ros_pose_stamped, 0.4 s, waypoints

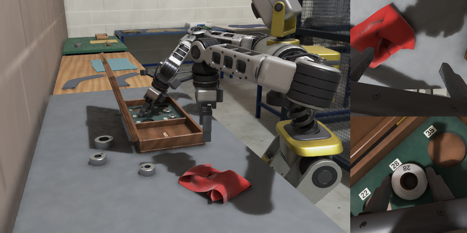R 529 -155 35, 52 -14 -84, -25 -97 0, 57. L 321 290 132, 0 0 -100, 0 -100 0, 110. Base. Camera 394 1138 470, 1 -94 -34, -100 0 -2
right_pose: {position: {x: 0.5295, y: -0.1552, z: 0.0350}, orientation: {x: 0.952, y: -0.120, z: 0.280, w: 0.038}}
right_gripper: {position: 0.0566}
left_pose: {position: {x: 0.3209, y: 0.2899, z: 0.1320}, orientation: {x: -1.000, y: 0.000, z: 0.000, w: 0.000}}
left_gripper: {position: 0.1100}
base: {forward: 0.0000, left: 0.0000, turn_left: 0.000}

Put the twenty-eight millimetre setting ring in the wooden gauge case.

right_pose: {position: {x: 0.5299, y: -0.1549, z: 0.0350}, orientation: {x: 0.952, y: -0.119, z: 0.278, w: 0.038}}
right_gripper: {position: 0.0716}
left_pose: {position: {x: 0.3202, y: 0.2907, z: 0.1309}, orientation: {x: -1.000, y: 0.000, z: 0.000, w: 0.000}}
base: {forward: -0.0003, left: 0.0000, turn_left: 0.000}
